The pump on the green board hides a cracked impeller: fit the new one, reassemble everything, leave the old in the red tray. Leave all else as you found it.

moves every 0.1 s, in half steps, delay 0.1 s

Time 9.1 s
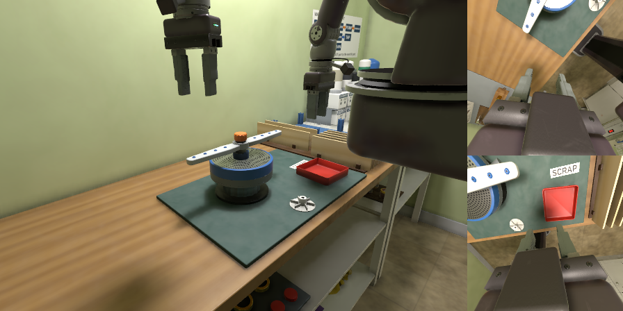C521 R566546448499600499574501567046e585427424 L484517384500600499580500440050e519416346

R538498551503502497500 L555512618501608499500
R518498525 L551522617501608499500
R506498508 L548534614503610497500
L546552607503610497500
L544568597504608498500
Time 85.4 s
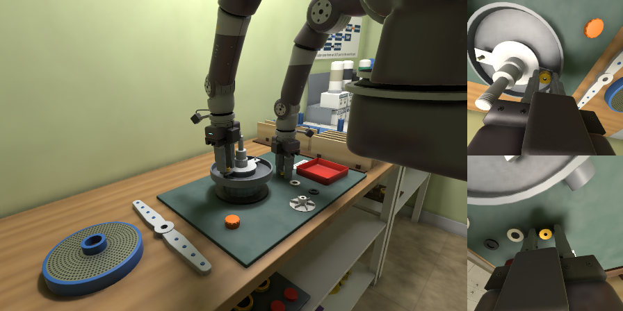C521 R541598449500600500455500589036e561477430 L491575419503600502435503424025e510464379

L501496499499406499500
L501496499499384499500
L501496499499382499500
L501496499497382497500
R500498497 L501496499497382497500
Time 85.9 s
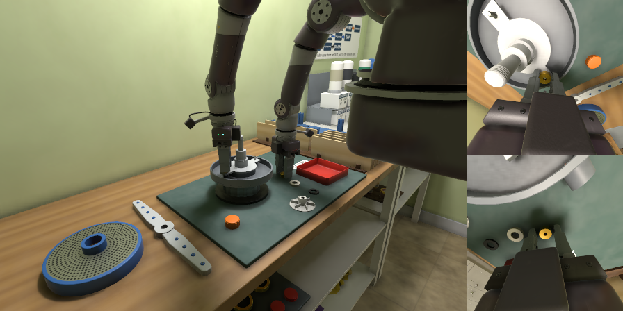C521 R541598449500600500455500589036e561477430 L491575419502600503514502401025e510463379

L501496499497382497500
L503496497497382497500
L503496497497382497500
L503496497496382496500
L503496497496382496500
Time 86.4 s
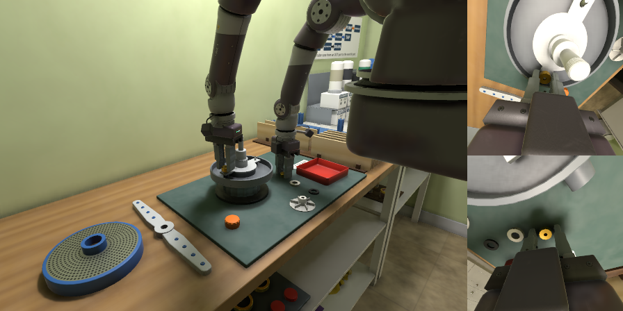C521 R541598449500600500455500589036e561477430 L491575419502600503593499463025e511463379

L503496497497382497500
L503496497497382497500
L503496497498382496500
L503496497498382496500
L503496497497382497500
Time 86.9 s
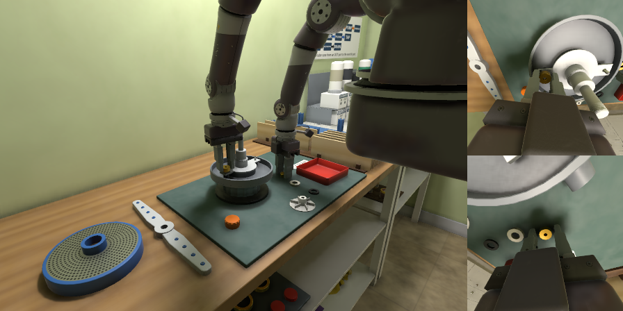C521 R541598449500600500455500589036e561477430 L491575419501600502578497562025e511463379

L504496498497382497500
L504496498499382499500
L504494498499382499500
L504494498497382500500
L504494498497382500500
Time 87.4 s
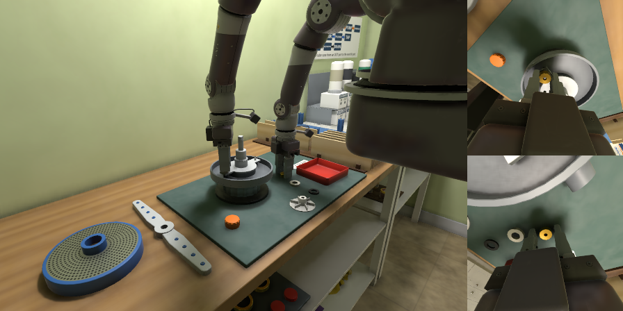C521 R541598449500600500455500589036e561477430 L491575419502600501484499599024e511463379

L503496497499382501500
L503496497500382500500
L503494497499382501500
L503494497499382501500
L503494497499388501500
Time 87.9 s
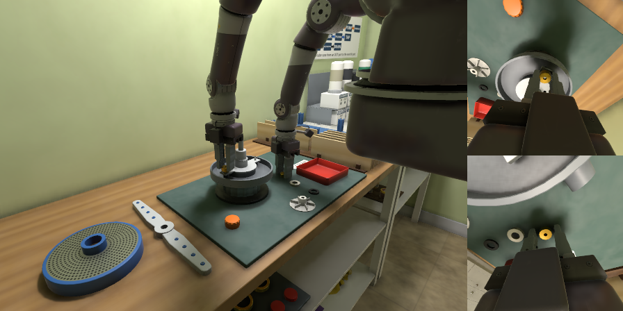C521 R541598449500600500455500589036e561477430 L491575419500600500406500535023e511463380

L503494497500428500500
L503494497500472500500
hold
hold
L503498497500500500500
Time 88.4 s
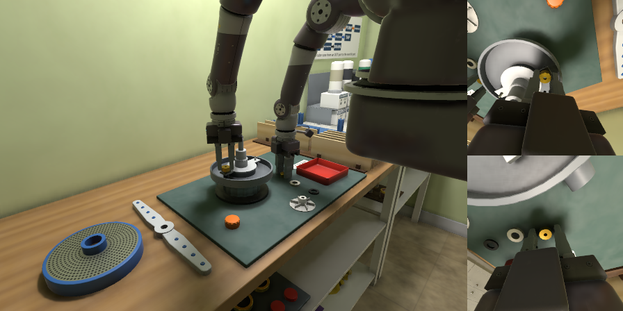C521 R541598449500600500455500589036e561477430 L491575419500600500400500492023e511463380

hold
hold
hold
L501498499
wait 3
L501498499500500500510
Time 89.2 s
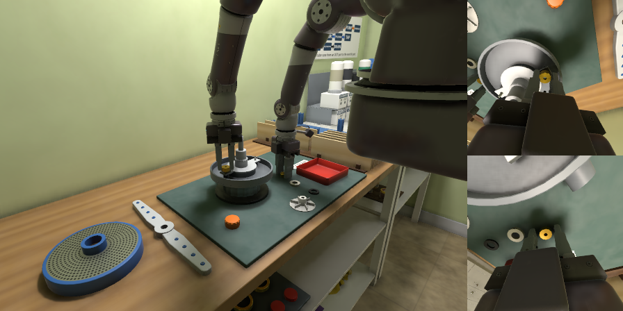C521 R541598449500600500455500589036e561477430 L491575419500600500400500492023e511463380

hold
hold
L501498499501532499500
L503498497506580497500
L503498497506612497500
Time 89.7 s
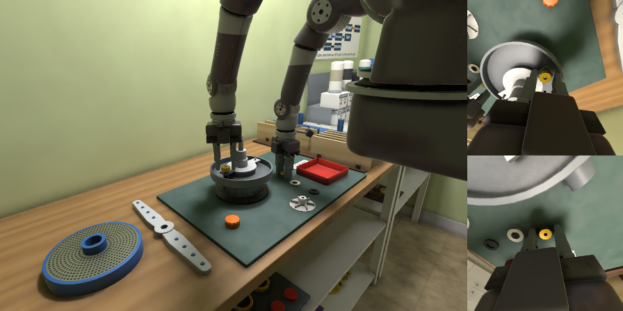C521 R541598449500600500455500589036e561477430 L492575419501600502402501518033e511463379

L501498496504622498500
L500498497504626501500
L500498497503626503500
L501498499503624503500
L501498499503624503500
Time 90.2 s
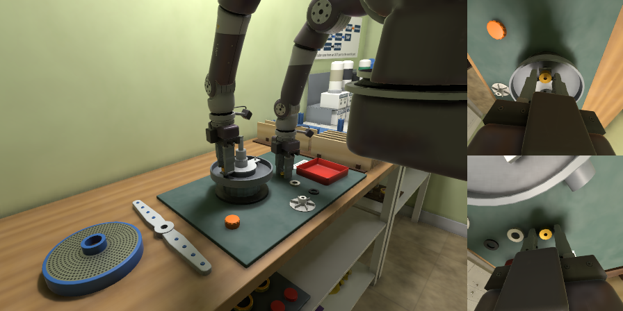C521 R541598449500600500455500589036e561477430 L492575419502600502472498596033e510463379

L501498499503624503500
L501498499503626503500
L501498499503624503500
L500498497501624501500
L500498497501624501500
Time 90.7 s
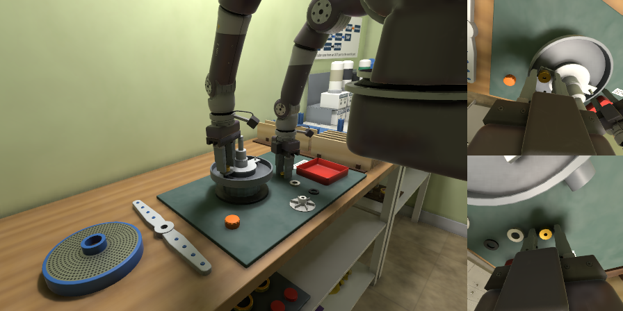C521 R541598449500600500455500589036e561477430 L492575419502600502574497567033e511463379

L500500497503624503482
L501498499503594503500
L503498497501546501500
hold
hold
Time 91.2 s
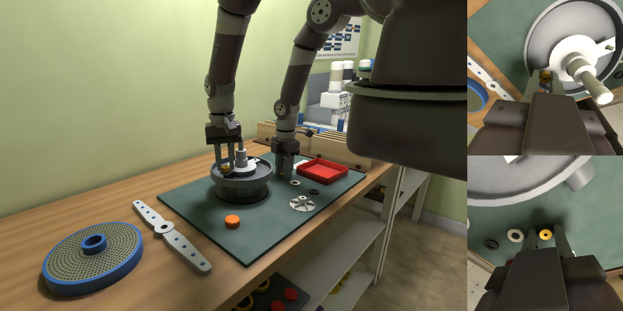C521 R541598449500600500455500589036e561477430 L491575419502600502600497509025e511463379

L503498497500468500500
L503498497499420499500
L503498497497388497500
L503496497497376497500
L503496497497376497500
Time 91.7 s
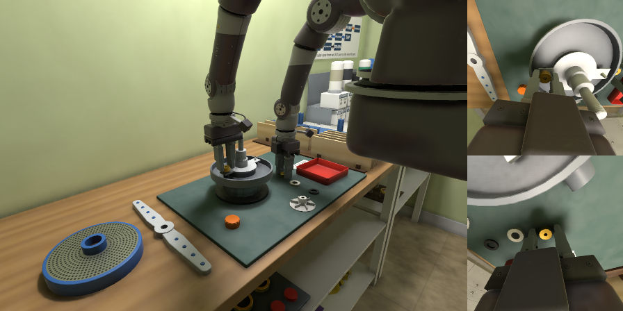C521 R541598449500600500455500589036e561477430 L491575419502600503571497571025e511463379

L503496497496376499500
L503496497496374499500
L503496497497374500500
L503496497497376500500
L503496497497376500500
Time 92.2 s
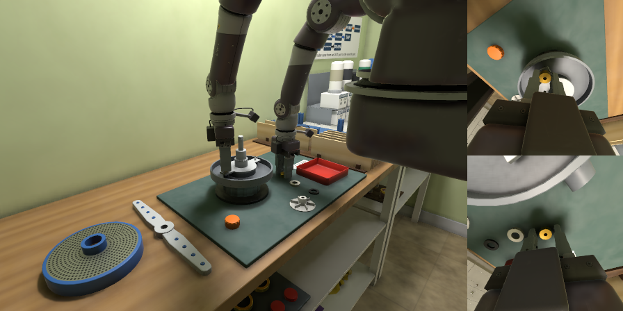C521 R541598449500600500455500589036e561477430 L491575419501600502468499595025e511463379

L503496497497376500500
L503496497497374500500
L503494497497374500500
L503494497500376500500
L503494497500408500500
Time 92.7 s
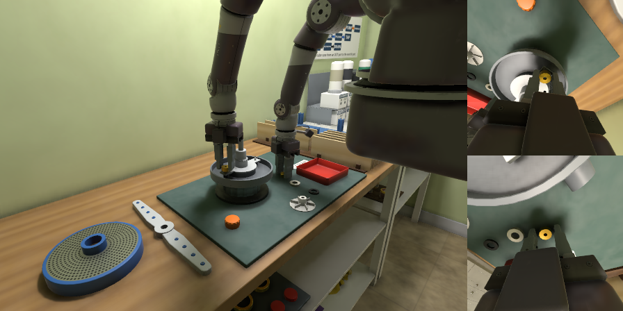C521 R541598449500600499455500589036e561477430 L491575419500600500401500513025e512463379

R503496497 L503494497500454500500
hold
hold
L503498497500500500500
hold
hold
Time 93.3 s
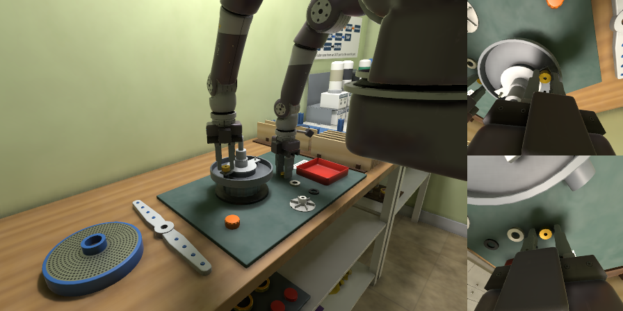C521 R541598449500600500455500589036e561476430 L491575419500600500400500492025e511463379

hold
hold
L501498499500500500500
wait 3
L501498499500500500510
L501498499500500500508
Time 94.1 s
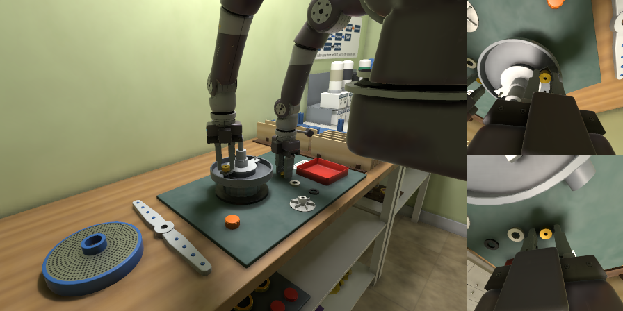C521 R541598449500600500455500589036e561476430 L491575419500600500400500491027e511463379

hold
hold
L500498497501516499500
L501498499504560498500
L503498497506598497500
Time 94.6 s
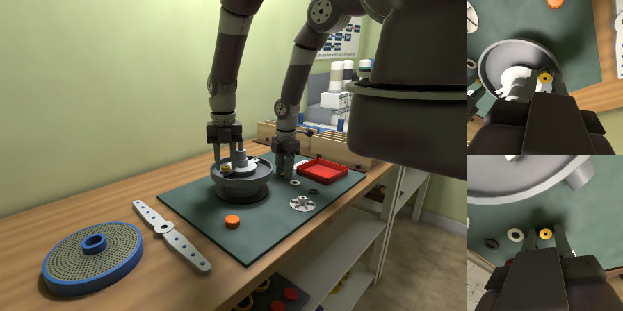C521 R541598449500600500455500589036e561476430 L491575419501600500400501500033e511463379

L503498497504614498500
L500498497503616500500
L501498499503618500500
L501500499503618500500
L501500499503618503500
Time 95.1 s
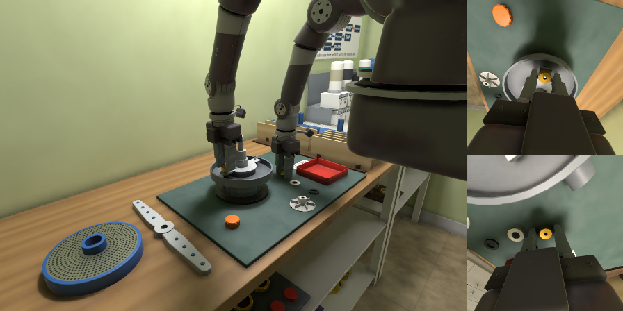C521 R541598449500600500455500589036e561476430 L492575419503600502448500585033e511463379

L500498497503618503500
L500496497503618503500
L500498497503620503500
L501498499503618503500
L501498499501618501500
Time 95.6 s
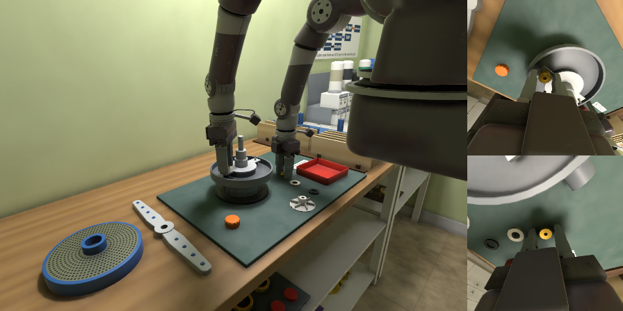C521 R541598449500600500455500589036e561476430 L491575419502600502549497587033e511463378

L501498499501618501500
L501498499503618503500
L501498499504618501500
L501498496503618503500
L500498497503618503500
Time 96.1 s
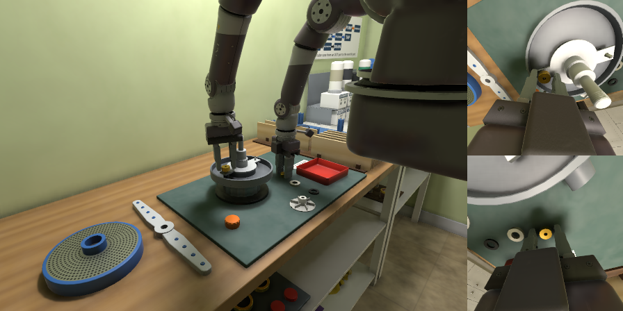C521 R541598449500600500455500589036e561476430 L491575419503600502600497500033e511463378

L501498499503618503500
L501498499503618503500
L501498499503618503500
L501498499503618503500
L500498497503616503500
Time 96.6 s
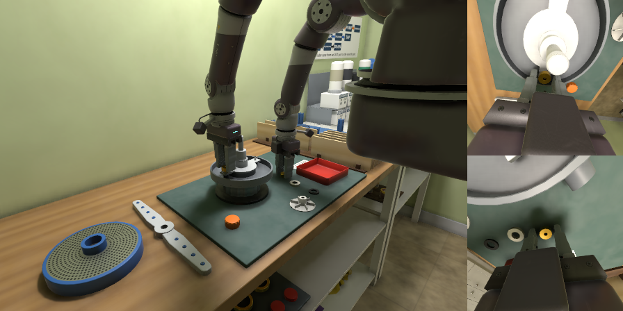C521 R541598449500600500455500589036e561476430 L491575419502600502549501413033e511464378

L500498497503616503500
L500498497503618503500
L501498499501618501500
L501498499501604501483
L501498499501562501500
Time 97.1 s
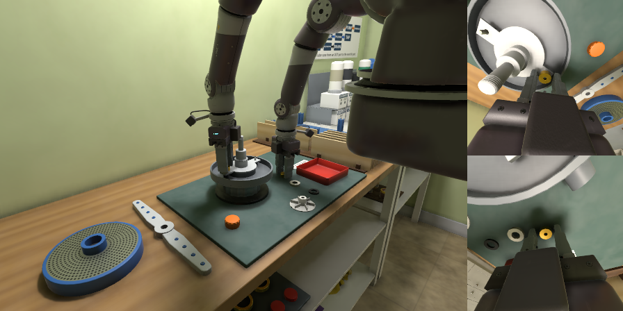C521 R541598449500600500455500589036e561476430 L491575419503600502449503414028e511464378

hold
hold
L501498499501486499500
L501498499500444500500
L501498499499404499500
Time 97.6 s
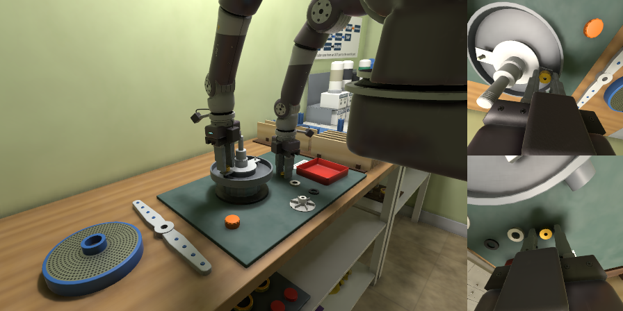C521 R541598449500600500455500589036e561476430 L491575419502600502441503419025e511464378

L501498499499386499500
L501498499496382499500
L501498499496382499500
L501498499496382499500
L501496499497382500500
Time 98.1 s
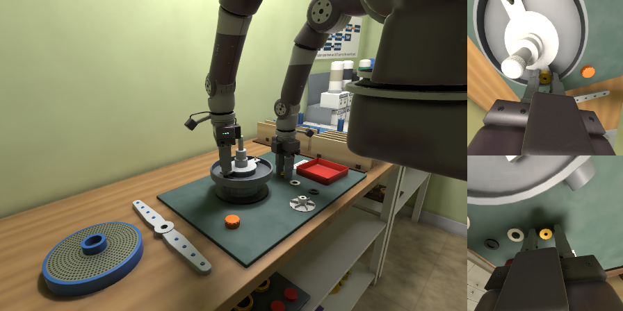C521 R541598449500600500455500589036e561477430 L491575419502600502537501407025e511464378

L501496499497382500500
L501496499497382500500
L501496499499382499500
L501496499499382499500
L503496497499380499500
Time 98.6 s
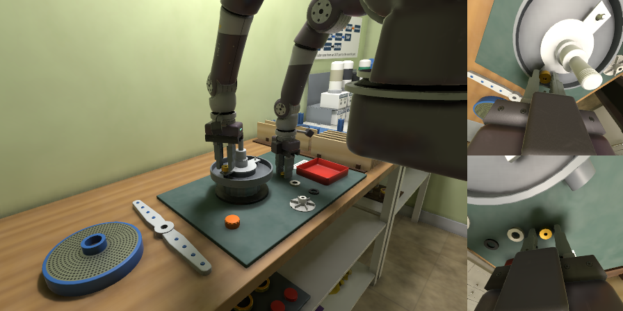C521 R541598449500600500455500589036e561476430 L491575419500600501599500487025e512463379

L503496497500382500500
L503496497500382500500
L503496497500382500500
L501496499499382501500
L501496499499382501500
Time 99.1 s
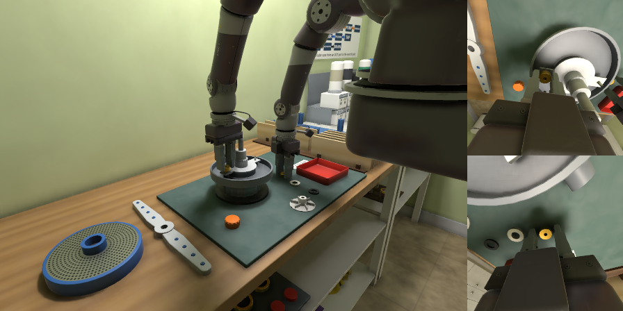C521 R541598449500600500455500589036e561476430 L491575419500600500559500580025e512463379

L501496499500382500500
L501496499500382500500
L501496499500382500500
L501494499501382501500
L501494499500382503500
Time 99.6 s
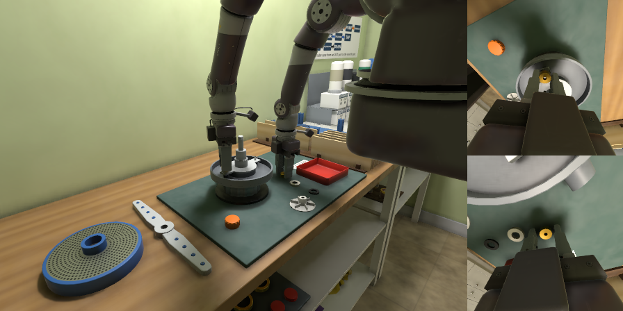C521 R541598449500600500455500589036e561476430 L491574419500600500459500591025e512464379

L501494499499382501500
L503494500501382501500
L503494500501382501500
L501494499501396501500
L501494499501438501500
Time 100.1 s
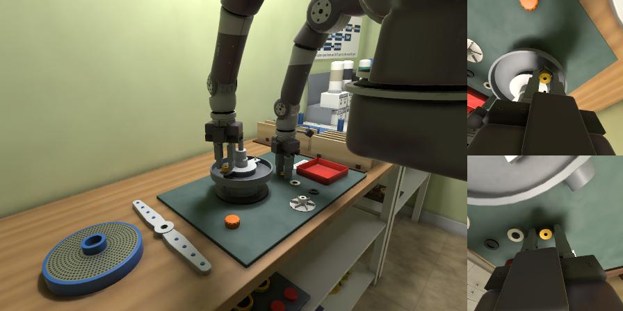C521 R541598449500600500455500589036e561476430 L491574419500600500401500510025e512464379

hold
hold
L501494499500500500510
L501494499500500500508
L503496497500502500500
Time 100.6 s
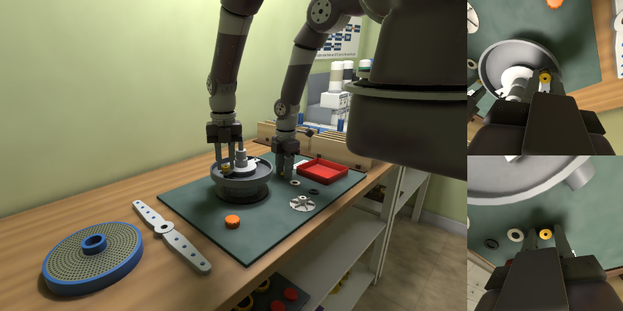C521 R541598449500600500455500589036e561476430 L491574419500600500400500492035e512463379

L503502497501534501500
L501504499503578500500
L500502497503608497500
L500500497501618499500
L500498497503618500500
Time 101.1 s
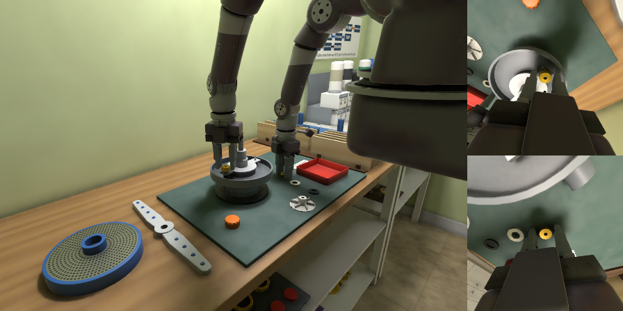C521 R541598449500600500455500589036e561477430 L491574419501600501412501547033e511464379

L503498497501618501500
L503498497501618501500
L501498499500620500500
L500498497500618500500
L500498497501618501500
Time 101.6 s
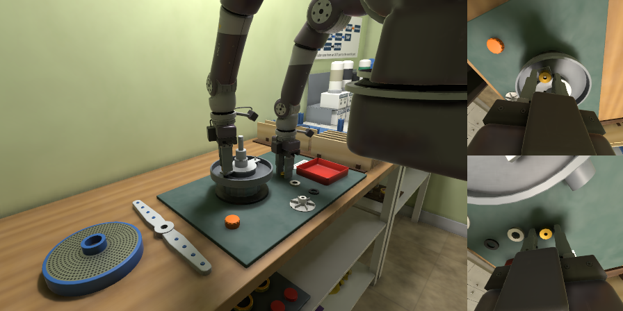C521 R541598449500600500455500589036e561476430 L491574419501600501499499600033e511464379

L501498499501618501500
L501498499501618501500
L501498499500618500500
L500498497500616500500
L500498497501616501500
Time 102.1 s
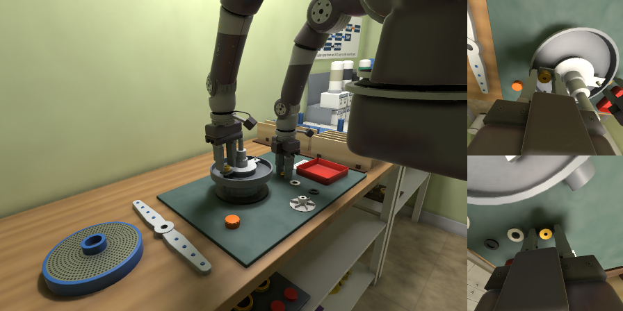C521 R541598449500600500455500589036e561476430 L491574419501600501586499550033e511464379

L501498499503618500500
L503498497501618501500
L503498497501618501500
L501498499501618501500
L500498497501618501500
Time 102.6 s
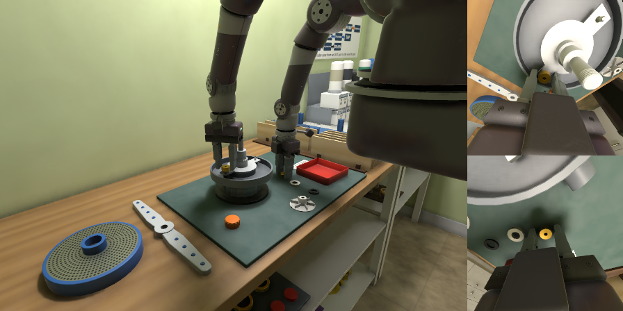C521 R541598449500600500455500589036e561476430 L492574419501600501586500450033e511464378

L500498497501618501500
L501498499501618501500
L501498499501618501500
L501498499501618501500
L500498497501618501500
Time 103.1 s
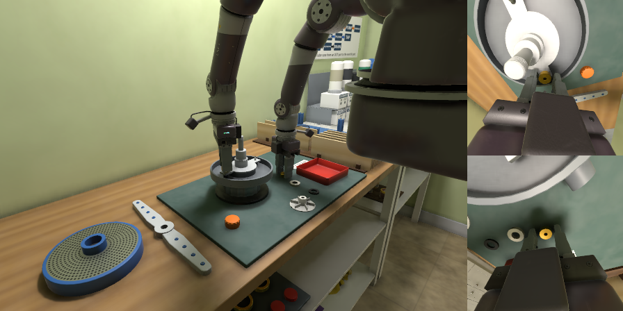C521 R541598449500600500455500589036e561476430 L492574419501600501498501400033e511464378

L500498497501616501482
L501498499500584500500
L501498499500540500500
hold
L501498499500498500500
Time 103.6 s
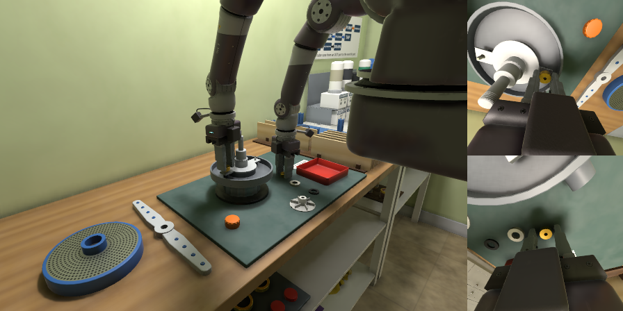C521 R541598449500600500455500589036e561476430 L491574419501600501434501425024e511464378

L501498499500464500500
L501498499500420500500
L501498499499392501500
L501498499499384501500
L501498499499382501500
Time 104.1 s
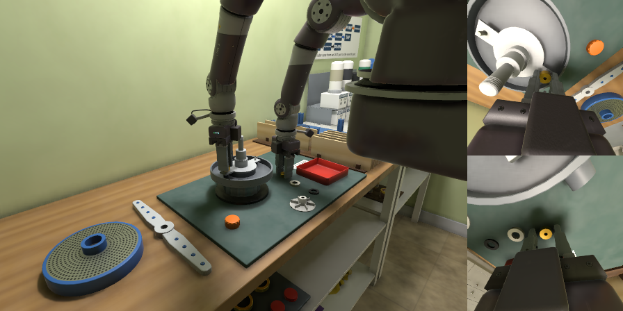C521 R541598449500600500455500589036e561476430 L491574419501600501486501401023e512464378

L501498499499382501500
L501496499499382501500
L501496499500382500500
L501496499500382500500
L501496499500382500500
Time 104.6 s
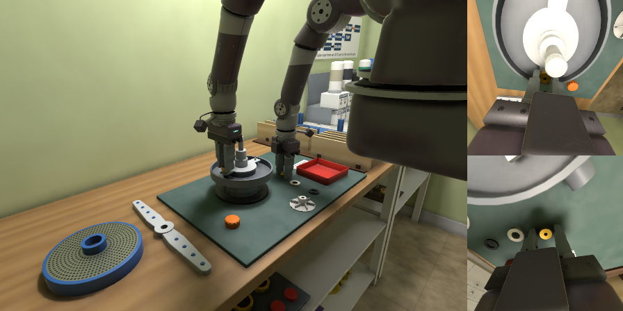C521 R541598449500600500455500589036e561476430 L491574419500600500579500439023e512464379

L501496499500382500500
L501496499500382500500
L501496499500382500500
L501496499501382501500
L501496499501382501500
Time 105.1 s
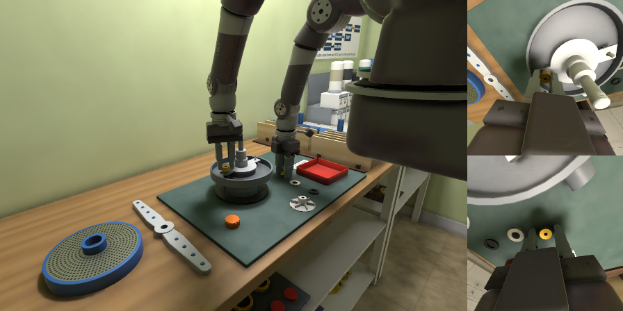C521 R541598449500600500455500589036e561476430 L491574419500600500592500539023e512464379

L501496499500382500500
L501496499500382500500
L501496499501382501500
L501496499500382503500
L501496499499382501500
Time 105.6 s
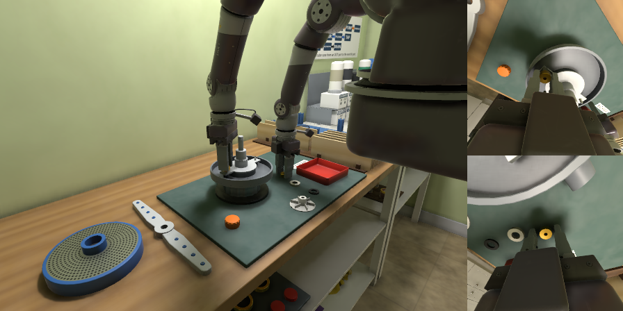C521 R541598449500600500455500589036e561476430 L491574419500600500511500599023e512464379

L501494499500384500500
L501494499501382501500
L501494499501382501500
L501494499501382501500
L501494499501382501500
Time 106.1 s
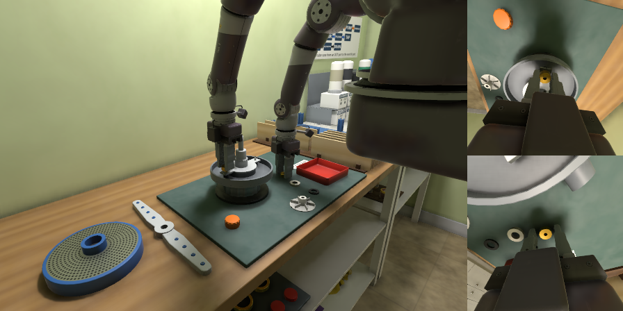C521 R541598449500600500455500589036e561476430 L491574419500600500419500559023e512464379

L501494499501384501500
L501494499501416501500
L501494499500460500500
hold
hold
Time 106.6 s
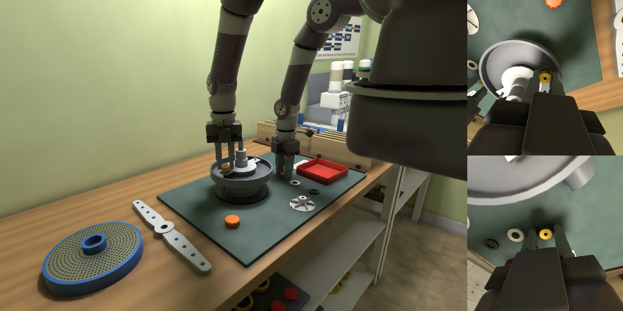C521 R541598449500600500455500589036e561476430 L491574419501600500400501492023e512464379

L501498499500500500500
hold
hold
hold
hold
L501498499500500500510
